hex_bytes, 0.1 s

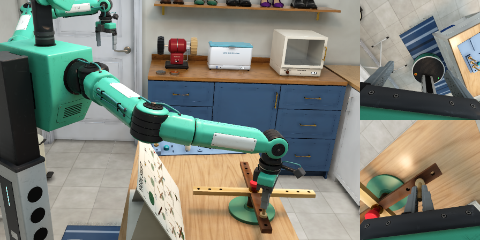R 293 676 1012, 0 100 0, -41 0 -91, 9. L -378 387 2016, 0 100 0, 80 0 -60, 110. Base. Camera 818, 1 37 93, 100 -4 0

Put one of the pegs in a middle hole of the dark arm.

80180080C800800800FFF800800800800800800000800800800
